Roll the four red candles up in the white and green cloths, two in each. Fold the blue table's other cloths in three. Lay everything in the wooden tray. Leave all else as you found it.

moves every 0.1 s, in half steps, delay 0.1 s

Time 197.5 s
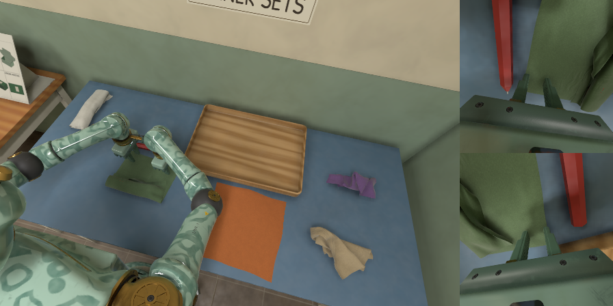C557 R449716365500600500531500595030e492662308 L409718378500600500469500405029e350665338

R499504498 L502506499
R499504498 L500506500
R500506500 L500504500
R500506500 L500504500
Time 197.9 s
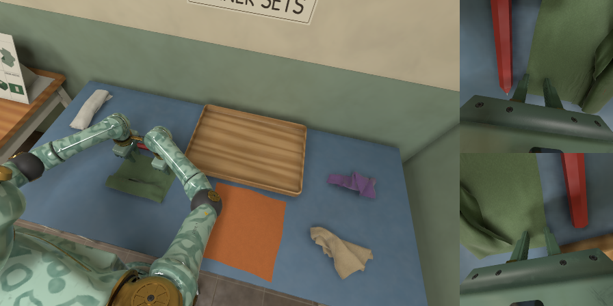C557 R449717366500600500531500595030e492662308 L409720378500600500469500405029e350666337

R500506500500502500500 L500506500
hold
R500506500500500500500
R500506500500500500496 L500506500502500499496
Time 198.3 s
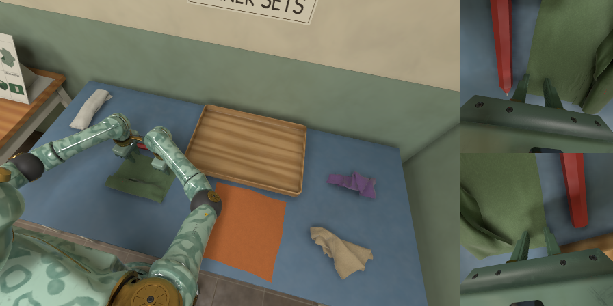C557 R449717366500600500532500595029e492663308 L409720378500600500469500405029e350666337

R500504497 L500506497
hold
L499504498
R499506498500500500496 L499504498500500500496
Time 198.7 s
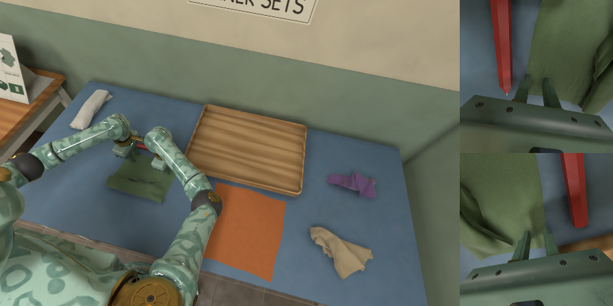C557 R449717365500600501532499595025e492663308 L409720378500600500469500405025e350666337

hold
R500506497500500500495 L500506497500500500496
R500504497 L499506496
R500504497499500498496 L499506496500500500495
